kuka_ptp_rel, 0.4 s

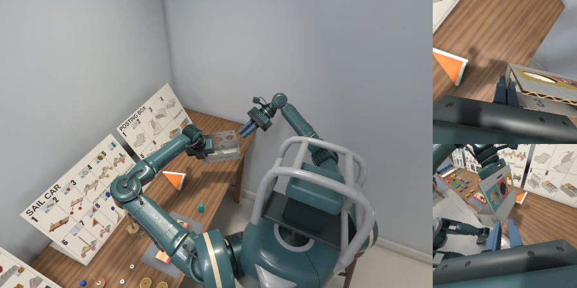R joints 77 26 -45 66 113 -94 -55, 544 -73 1005, -16 82 -55, 98 17 -4, 16. L joints 107 38 -97 96 -80 70 -138, 527 103 929, 25 -29 -92, -31 -93 21, 1. Torso joints 260. Base. Camera -194 277 1730, 68 -21 -70, -29 -96 0

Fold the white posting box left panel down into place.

R: PTP_REL {A1 0.81, A2 1.98, A3 1.40, A4 -0.55, A5 0.95, A6 -2.79, A7 -0.30}
L: PTP_REL {A1 -0.56, A2 -6.12, A3 -3.51, A4 -3.36, A5 -4.03, A6 1.22, A7 14.97}
L: GRIP(0.1)
